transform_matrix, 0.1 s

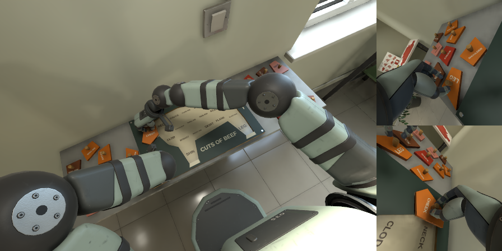R 554 167 44, 0 0 -100, 27 96 0, 4, tips 12 28 105, 13 51 105, 5 37 60, -9 34 53. L 392 279 47, 0 0 -100, -34 -94 0, 14, tips 13 -21 104, 13 -58 106, 5 -37 62, -8 -34 55. Base. Camera 231 108 649, 40 -13 -91, -44 -90 -6
right matrix: -0.962 0.273 -0.001 0.554 0.273 0.962 0.003 0.167 0.001 0.003 -1.000 0.044; gripper: 0.004; thumb: 0.012 0.028 0.105; index: 0.013 0.051 0.105; middle: 0.005 0.037 0.060; ring: -0.009 0.034 0.053
left matrix: 0.940 -0.342 0.001 0.392 -0.342 -0.940 0.000 0.279 0.001 0.000 -1.000 0.047; gripper: 0.014; thumb: 0.013 -0.021 0.104; index: 0.013 -0.058 0.106; middle: 0.005 -0.037 0.062; ring: -0.008 -0.034 0.055
base: 0.000 0.000 0.000

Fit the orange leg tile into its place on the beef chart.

right matrix: -0.946 0.313 -0.089 0.554 0.314 0.949 0.001 0.168 0.084 -0.027 -0.996 0.043; gripper: 0.000; thumb: 0.013 0.030 0.104; index: 0.013 0.049 0.105
left matrix: 0.940 -0.342 0.000 0.393 -0.342 -0.940 -0.010 0.279 0.004 0.009 -1.000 0.036; gripper: 0.012; thumb: 0.013 -0.023 0.104; index: 0.013 -0.055 0.106; middle: 0.005 -0.037 0.061
